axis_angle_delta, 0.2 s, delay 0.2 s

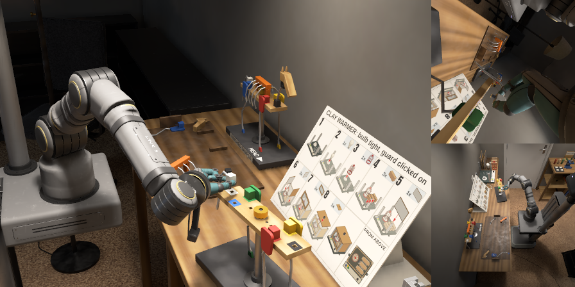R 375 -324 220, 94 20 -27, -21 98 0, 5, tips 13 27 104, 15 51 105, 6 38 52. Base. Camera 51 -1193 761, 29 85 -44, 95 -32 0

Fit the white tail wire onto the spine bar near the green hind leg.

position: 0.0 -0.2 -0.6; rotation: -0.07 -0.19 -0.98 0.2; gripper: 0.0; thumb: 0.6 2.4 -1.1; index: 0.2 -2.3 -1.2; middle: 0.0 0.0 0.0
base: 0.0 0.0 0.0
